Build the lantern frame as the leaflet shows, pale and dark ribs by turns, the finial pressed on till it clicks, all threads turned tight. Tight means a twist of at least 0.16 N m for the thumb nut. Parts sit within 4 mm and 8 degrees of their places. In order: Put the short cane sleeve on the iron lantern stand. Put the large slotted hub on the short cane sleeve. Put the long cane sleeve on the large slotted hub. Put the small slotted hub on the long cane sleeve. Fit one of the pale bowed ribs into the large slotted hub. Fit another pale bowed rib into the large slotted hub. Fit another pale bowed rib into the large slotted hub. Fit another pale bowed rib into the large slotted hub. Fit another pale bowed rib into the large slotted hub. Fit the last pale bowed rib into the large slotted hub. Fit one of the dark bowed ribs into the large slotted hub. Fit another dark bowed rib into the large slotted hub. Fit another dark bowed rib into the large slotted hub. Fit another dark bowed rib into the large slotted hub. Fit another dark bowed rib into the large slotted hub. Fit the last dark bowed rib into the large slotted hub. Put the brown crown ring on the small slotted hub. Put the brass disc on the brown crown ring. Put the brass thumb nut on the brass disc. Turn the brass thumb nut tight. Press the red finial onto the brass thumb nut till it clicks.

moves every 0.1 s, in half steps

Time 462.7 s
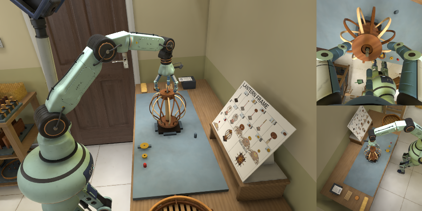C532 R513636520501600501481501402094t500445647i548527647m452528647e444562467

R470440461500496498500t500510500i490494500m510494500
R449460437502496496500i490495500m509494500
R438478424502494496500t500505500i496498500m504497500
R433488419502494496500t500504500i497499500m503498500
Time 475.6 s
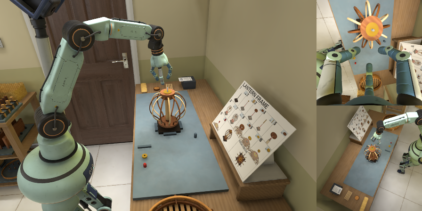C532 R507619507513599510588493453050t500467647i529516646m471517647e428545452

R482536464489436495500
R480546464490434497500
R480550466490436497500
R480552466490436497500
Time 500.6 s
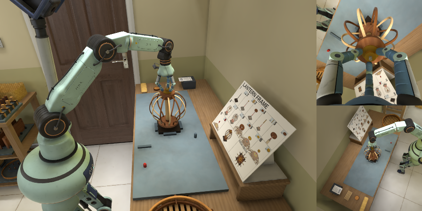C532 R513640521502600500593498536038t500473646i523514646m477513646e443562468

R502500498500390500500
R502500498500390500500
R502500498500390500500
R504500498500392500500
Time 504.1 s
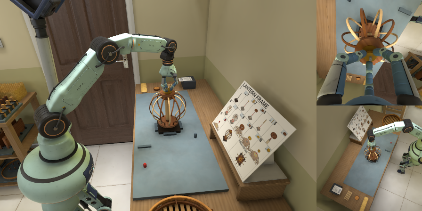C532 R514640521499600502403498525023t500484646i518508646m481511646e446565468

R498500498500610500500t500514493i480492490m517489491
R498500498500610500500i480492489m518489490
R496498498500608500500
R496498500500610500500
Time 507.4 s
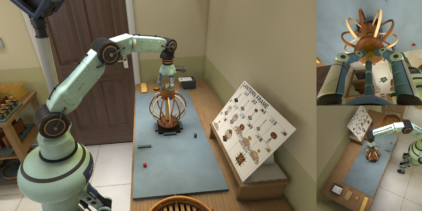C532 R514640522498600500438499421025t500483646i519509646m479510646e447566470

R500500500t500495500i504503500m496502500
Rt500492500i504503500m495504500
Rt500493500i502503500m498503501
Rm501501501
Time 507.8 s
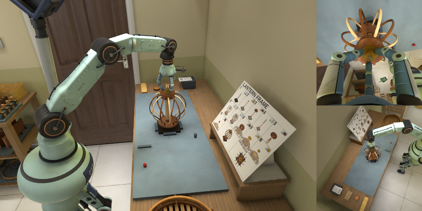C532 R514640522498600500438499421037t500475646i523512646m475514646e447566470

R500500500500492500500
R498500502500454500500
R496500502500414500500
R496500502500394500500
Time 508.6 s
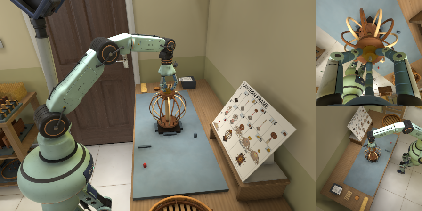C532 R514640522500600498538499407037t500473646i523513646m477513647e445565470

R496500496500390500500
R498500496500390498500
R498500498500390498500
R500500498500390500500
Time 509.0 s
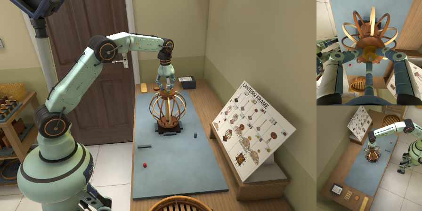C532 R513640522502600499597498475037t500473646i523513646m477513647e444563469

R500500496498390500500
R500500496498390500500
R500500496500390500500
R502500496500390500500
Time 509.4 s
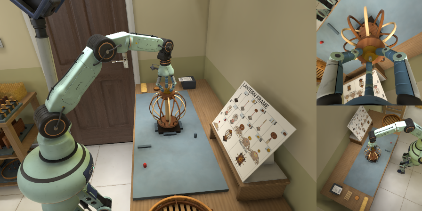C532 R513640521503600500584498554037t500473646i523513646m477513647e443562468

R504500496500392500500
R504500498500392500500
R502500500500390500500
R502500500498390500500
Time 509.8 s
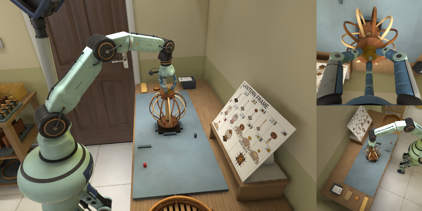C532 R513640521501600502518497598037t500473646i523513646m477513647e444562467

R504500500498390500500
R504500500500390500500
R504500500500390500500
R502500502500390498500
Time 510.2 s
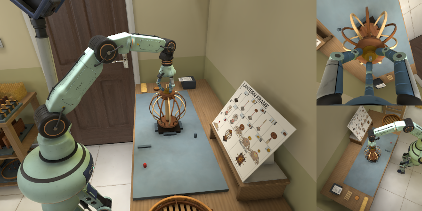C532 R514640520499600502440498580037t500473646i523513646m477513647e445563468

R502500504500390498500
R502500504500390500500
R502500504500390500500
R502500502500392500500
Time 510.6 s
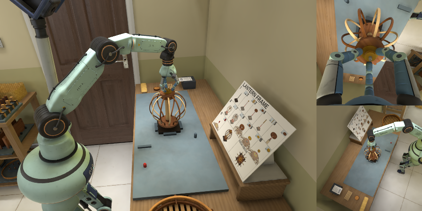C532 R515640521498600502401498510037t500473646i523513646m477513647e446565469

R500500502500398500500t500504500i496498500m505497500
R500500502500436500500
Rt500504500i496498500m505497500
Rt500504500i496497500m501500499
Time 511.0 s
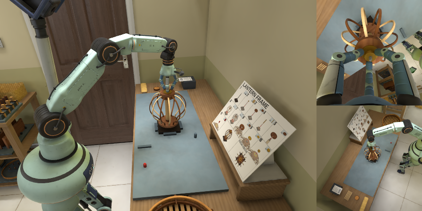C532 R515640522498600501408498462030t500477646i520512647m479511647e447566469

R500500500500500500500t500504500i500499500
Rt500504500i501500500
Rt500504501i501500500
Rt500504501m501500500
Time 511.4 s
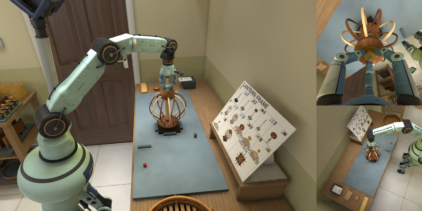C532 R515640522498600501408498462028t500482647i520511647m479512647e447566469

Rt500501500i498499500
Rt500506496i490495496m509495496
Rt500511493i483491491m517490491
Rt500515491i479488488m521488488
Rt500514493i480490489m520489489
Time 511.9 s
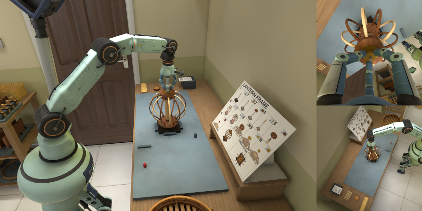C532 R515640522498600501407498462023t500484645i518509646m480511646e447566469

hold
Ri481491490
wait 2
R500498498500546500500
R500498496500592500500
R498498496500608500500
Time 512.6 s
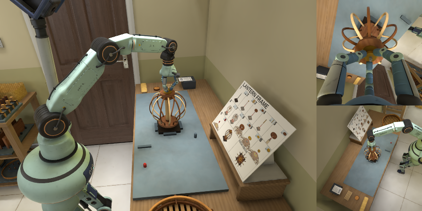C532 R515640521498600501400498505023t500484645i518509646m481511646e447565469

R498498496500608500500
R498498496500610500500
R496498498500608500500i480493490m519488490
R496498498500608500500
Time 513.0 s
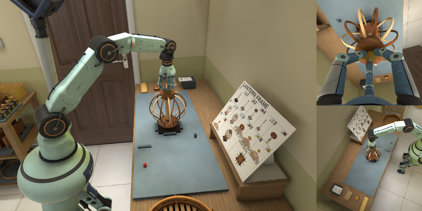C532 R514640521500600502435498576023t500484645i518509646m481511646e445564468

R496498498500610500500
R496498500500610500500
R496498500500610500500
R496498502502608500500
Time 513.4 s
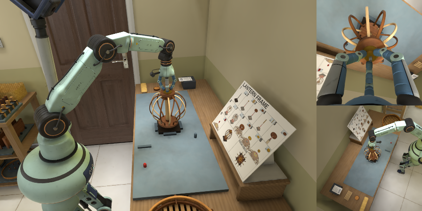C532 R513640520502600502512498599023t500484645i518509646m481511646e444562467

R498500502502610500500
R498500502500612500500i479494490m519488489
R498498504500608500500
R498498504500608500500
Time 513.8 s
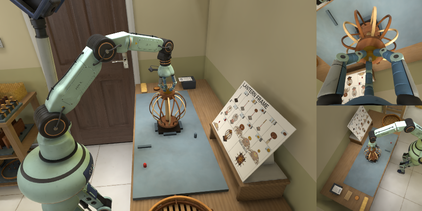C532 R513640521503600500575498567023t500484646i518509646m480510646e443562468

R500500502502610500500
R502500502502610500500
R502498502500610500500
R502498502500610502500
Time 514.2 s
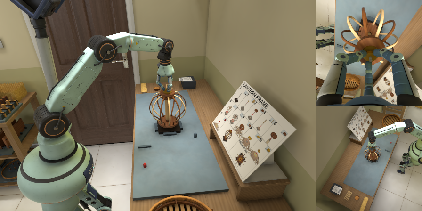C532 R513640522502600498598498481023t500484645i518510646m480510646e444563469

R502500502500610500500
R504500502500610500500
R504498500500610500500
R504498500500610500500
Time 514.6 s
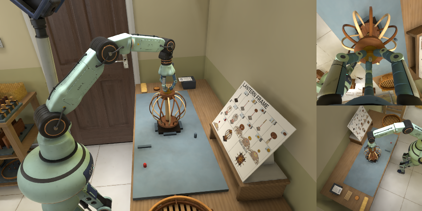C532 R513640522500600498552498415023t500484646i517510646m480510646e445565470

R504500500500612500500
R504500498500610500500
R502498498500610500500i480493490m521490489
R502498498500610500500
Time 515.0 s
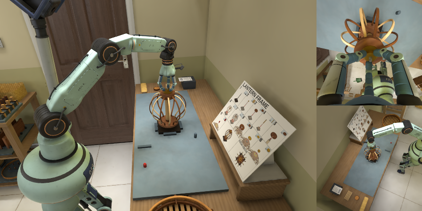C532 R514640522498600499473498404023t500484646i518510646m480510646e447567470

R502500498500602500500
R500500498500564498500
hold
R500498500500504500500
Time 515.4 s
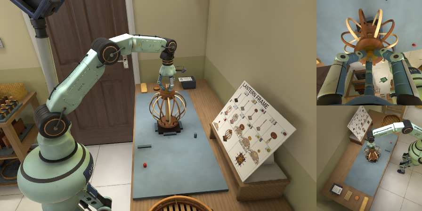C532 R514641522498600499438498421023t500484646i518510646m480510646e447566470

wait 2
Rt500510495i485495493m516492492
Rt500504498i495498498m505497498
Rt500499500i501500500m499500500
Rt500497500i503502500m497501500
Rt500495500i504503500m496502500
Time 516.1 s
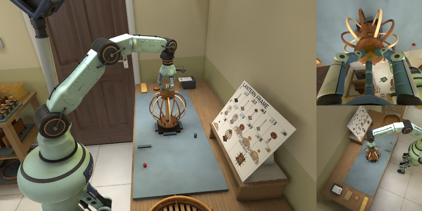C532 R514640522498600499438498421028t500482646i520511646m478512646e447567470

Ri503502500
Rt500495500m499501500
Rt500496500m501500500
R500500500500492500500t500496501
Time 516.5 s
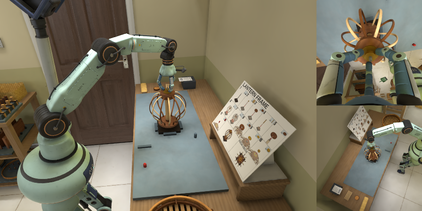C532 R514640522498600499439498421035t500476646i522512646m477513646e447566470

R498500500500454500500i500501500m501500500
R496500502500414500500
R496500502500394500500t500499500
R496500500500390500500i501500500
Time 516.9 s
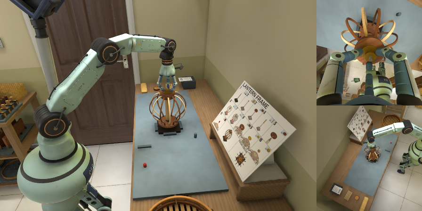C532 R514640522499600498498498400036t500474647i522513646m477513646e446566470

R496500500500390500500
R496500500500390500500
R498500498500390500500
R498500496500390500500
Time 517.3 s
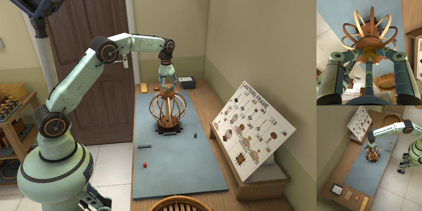C532 R513640522500600498564498423037t500474646i523513646m477513646e445565470

R498500496500390500500
R498500498500392500500
R498500498500390500500
R500500496500388500500
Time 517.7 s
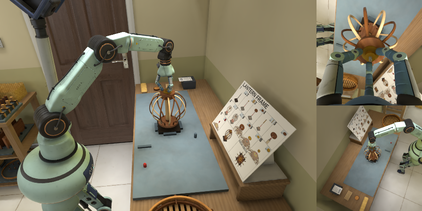C532 R513640522502600499600498506037t500474646i523513646m477513646e444563469

R501500494500390500500
R502500496500390500500
R502500498500390498500
R502500498500392498500
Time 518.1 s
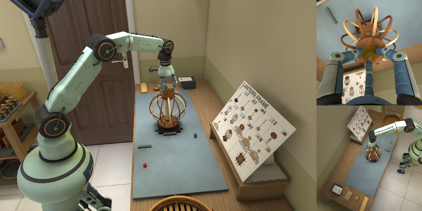C532 R513640521503600501564497577037t500474646i523513646m477513646e443562468

R502500498500390500500
R502500498498390500500
R504500498498390500500
R504500500500390500500
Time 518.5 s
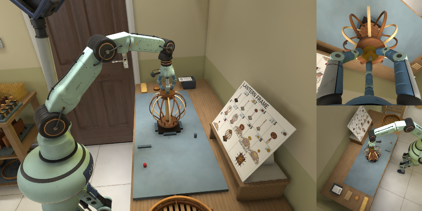C532 R514640520501600502487498599037t500474646i523513646m477513646e444562467

R504500502500388500500
R504500502500390500500
R502500502500390500500
R502500502500392498500
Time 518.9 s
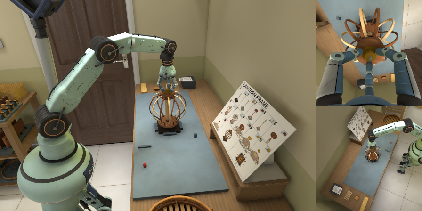C532 R514640521499600503418498558037t500474646i523513646m477513646e446564468

R502500502500390498500
R502500502500390500500
R500500504500390500500
R500500504500398500500t500505500i496498500m504498500
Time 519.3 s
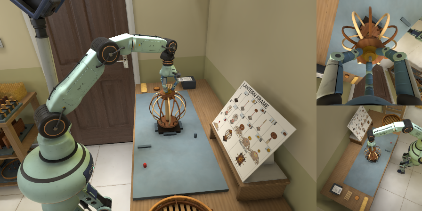C532 R515640521498600501402498480036t500474646i523513646m477513646e446565469

R500500502500434500500
Ri496498500
R500500500t500505500i496498500m499501500
Rt500505500i496498500m499501500
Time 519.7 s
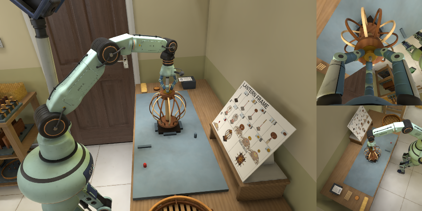C532 R515640522498600501408498461029t500479646i520511647m479512647e447566469

Ri500501500
Rt500505500i501501500
Rt500504498i494496497m506497498
Rt500506497i488493495m510494496
Rt500506496i489493495
Rt500508496i488494495m511494495
Rt500509495i487493494m513494494
Rt500510495i486493493m514493494
hold
Rm513493494
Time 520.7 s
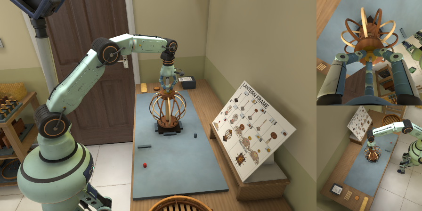C532 R515641521498600501408498462023t500484646i518510646m480511646e447566469

R500498500500506500500
R500498500500540500500
R500500498500578500500
R500500496500598500500
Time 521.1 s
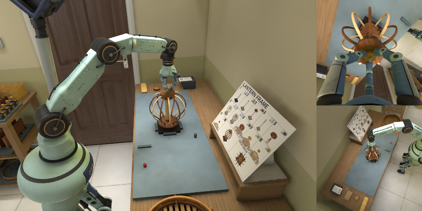C532 R515641521498600502400498500023t500484645i518509646m480512646e447566469

R498500496500600500500t500511495i483493492m514490493
R498500498500600500500t500512494i481492490m516489491
R498500498500600500500t500514493i479491489m518488490
R498500498500602500500
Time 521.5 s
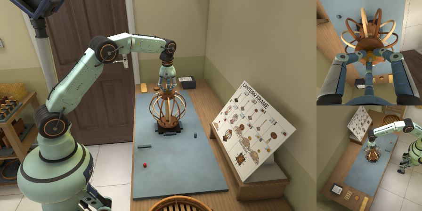C532 R514641521500600503428498569023t500484645i518509646m480511646e445564468

R498498498500600500500
R498498500500600500500
R498500500500594500500
R500500500500558500500
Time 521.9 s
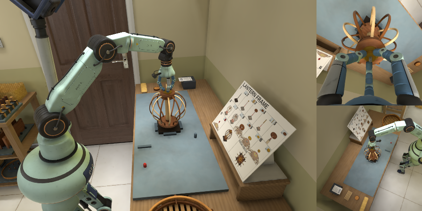C532 R514641520501600502483498599023t500484645i518509646m480511646e444562467

R500498500500520500500
Rt500511495i480494491m515488492
Rt500513494i478493489m517487490
R500500500500506500500
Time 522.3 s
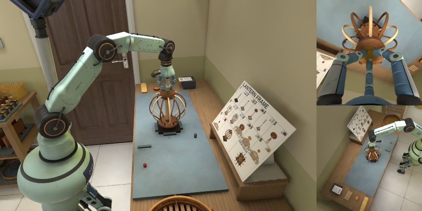C532 R513641520501600502492498600023t500484646i518508646m481511646e444562467

R500500500500540500500i478493489m517487490
R498500500500570500500
R498500500500554500500
R500500500500520500500i477496489m516484490
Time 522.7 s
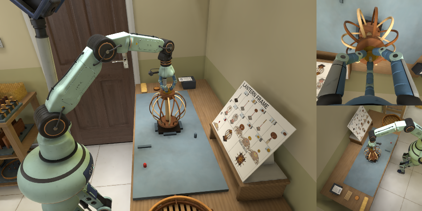C532 R513641521502600502526498597023t500484646i519506646m482513646e444562467

hold
Ri476499489m515482490
hold
Ri475499489m514481490
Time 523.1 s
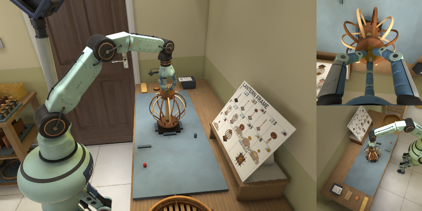C532 R513641521502600502527498596023t500484646i519506646m481512646e444562467

hold
R502500500
hold
Ri475499489m516483489
hold
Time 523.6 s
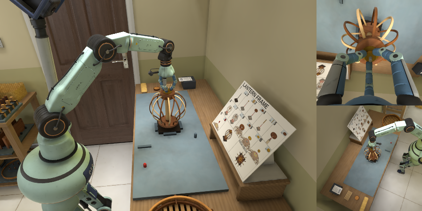C532 R513641521502600502527498596023t500484646i518507646m480511646e444562467

hold
R502500500500542500500i475500488
R500500500502576500500
R500500500502558500500
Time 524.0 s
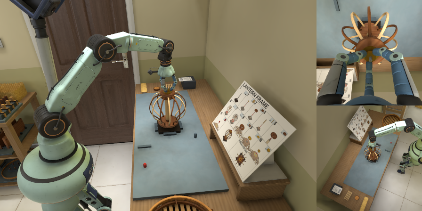C532 R513641521502600501551498586023t500484646i519507646m480511646e444562467

R502500500500524500500
Rt501510495i473500488m518491490
Ri475498488m517501494
R506502501500504500500t501505498i477491487m509509501
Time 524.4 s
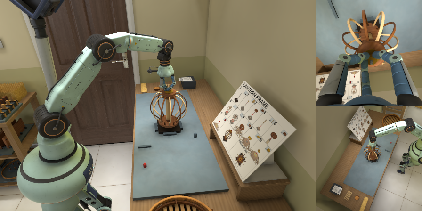C532 R512640521502600501560498580009t500492642i511511644m488493637e443562468

R506502501500528500500t500507497i480489488m510511502
R506504503500556500500i480489488m510513502
R504504504502570500500i479489487m511513501
R506506503502572500500m512513500
